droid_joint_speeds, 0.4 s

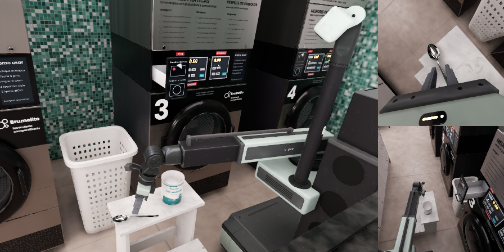R joints -77 209 -4 -76 -164, 247 767 559, 12 22 -97, 88 -48 0, 26. Torso joints 307. Camera -522 1054 1331, 75 -50 -43, -52 -85 8

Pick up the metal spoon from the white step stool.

[0.00, -0.001, 0.00, 0.01, 0.00, 0.76, -0.002]
